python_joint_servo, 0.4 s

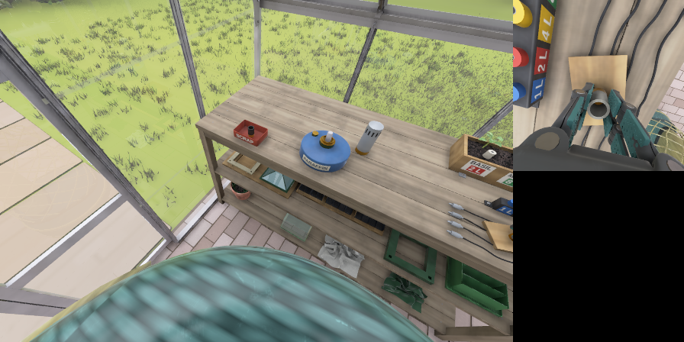R joints 128 66 25 90 -73 -61 -72, 698 -642 50, 0 0 -100, -99 13 0, 28. Torso joints 658. Camera 119 30 680, 56 26 -78, 42 -91 0
arm.servo_j([2.235, 1.145, 0.436, 1.563, -1.269, -1.072, -1.250])
arm.gripper.move(0.028)
torso.move(0.658)

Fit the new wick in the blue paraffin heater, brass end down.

arm.servo_j([2.261, 1.157, 0.446, 1.573, -1.279, -1.105, -1.243])
arm.gripper.move(0.025)
